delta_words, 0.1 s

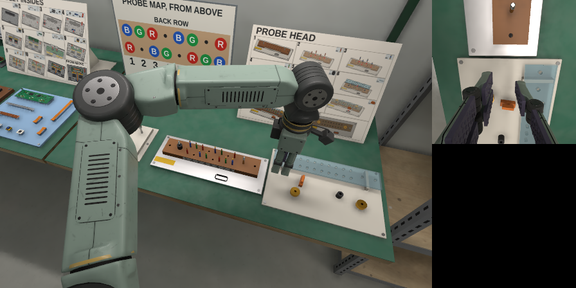R 169 533 371, -1 100 0, 29 1 96, 30. Base. Camera 621, -1 77 63, 100 1 0

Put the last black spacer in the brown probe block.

R right 51 down 3 near 18 tipaway 0 B500500500
